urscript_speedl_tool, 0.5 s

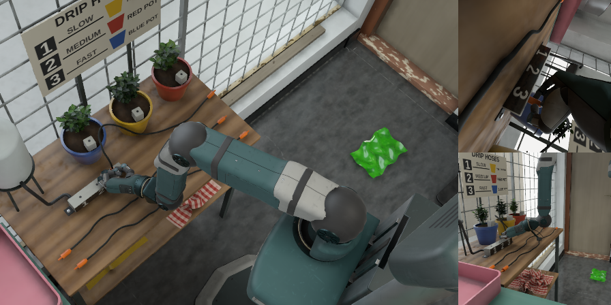R -180 1439 677, -36 40 84, -92 -2 -39, 0, tips 14 35 105, 18 60 108, 5 36 70. Camera 1487, 11 88 46, 99 -12 0

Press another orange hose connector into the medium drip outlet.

speedl(in_tool([0.000, 0.004, -0.083, -0.08, 0.03, -0.02]), a=5)
rq_move(205)
set_thumb([0.003, -0.021, 0.004])
set_index([-0.003, 0.019, 0.001])
set_middle([0.003, 0.013, 0.007])
